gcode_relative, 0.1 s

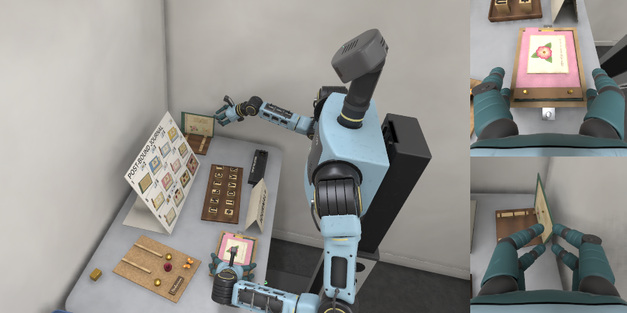R 513 -537 153, 74 -28 -61, -20 -96 20, 11, tips 19 -14 130, 19 13 130, -19 12 130, -19 -13 130. L 295 167 42, -1 -76 -65, -100 2 -1, 112, tips 18 72 128, 19 -72 128, -19 -72 128, -19 72 128. Base. Camera 254 830 1083, 9 -76 -64, -98 -19 9

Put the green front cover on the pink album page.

T1 G91 G1 X5.9 Y-4.0 Z-6.4 A0.4 B-0.3 C-0.4 S14.9
